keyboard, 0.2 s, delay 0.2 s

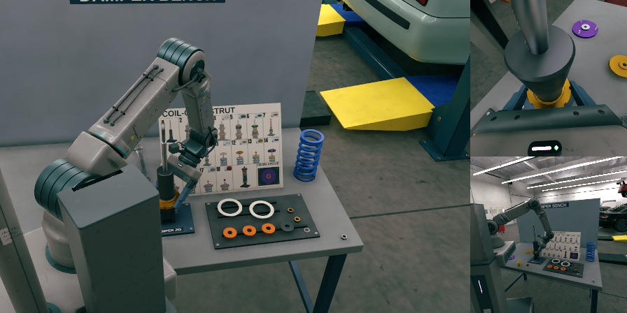R -152 947 993, -46 71 -53, -75 0 66, 85. Base. Camera 1053, 4 62 79, 100 -6 0

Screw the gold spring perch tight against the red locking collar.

> e15 x8
